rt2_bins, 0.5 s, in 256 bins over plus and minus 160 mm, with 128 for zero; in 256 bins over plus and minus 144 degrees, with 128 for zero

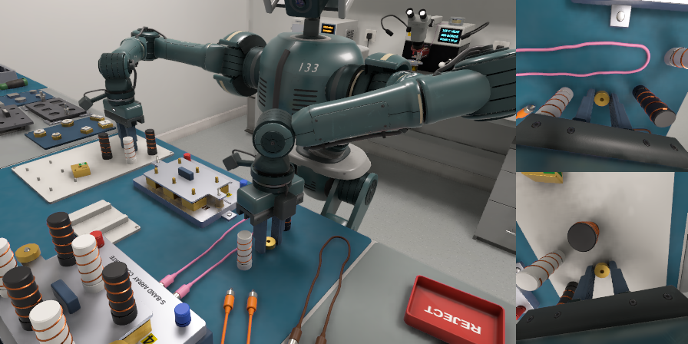R 386 -312 19, -1 0 -100, 0 -100 0, 27. L 430 207 13, 0 -1 -100, -99 16 0, 27. Base. Camera 823 506 430, -67 -56 -49, -65 76 3

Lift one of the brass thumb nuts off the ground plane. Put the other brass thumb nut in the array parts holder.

0 128 130 142 128 128 128 167 127 127 137 128 128 121 139 128 128 128
